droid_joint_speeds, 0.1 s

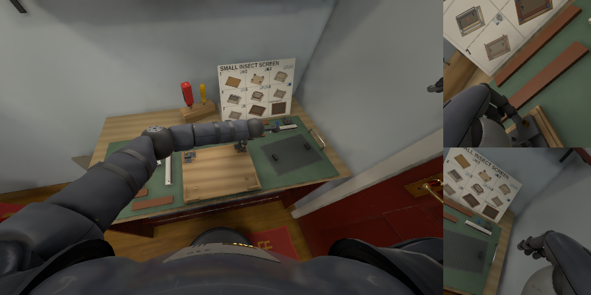R joints -34 83 88 119 96 -105 22, 339 -445 1279, 0 0 -100, 100 0 0, 96, tips 15 -12 123, 21 106 124, 4 106 125, -13 107 122, -28 104 102. L joints 67 -5 -92 67 36 -84 87, 554 -94 867, -11 7 -99, -98 -18 10, 14, tips 15 -27 124, 16 -67 125, 7 -45 63, -10 -42 56, -22 -41 51. Torso joints 755. Base. Head 0 55. Camera 122 -1 1455, 57 0 -82, 0 -100 0

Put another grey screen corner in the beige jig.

[0.00, 0.00, -0.01, -0.01, -0.01, 0.01, -0.01, 0.00, 0.000, 0.000, 0.000, 0.000, 0.000, 0.000, 0.000, 0.000, 0.000, 0.000, 0.000, 0.000, 0.000, 0.000, 0.000, -0.04, 0.06, -0.05, 0.14, -0.17, 0.06, 0.18, 1.00, 0.000, 0.000, 0.000, 0.000, 0.000, 0.000, 0.000, 0.000, 0.000, 0.000, 0.000, 0.000, 0.000, 0.000, 0.000, 0.000, 0.000, 0.000, 0.00, 0.00, 0.00]
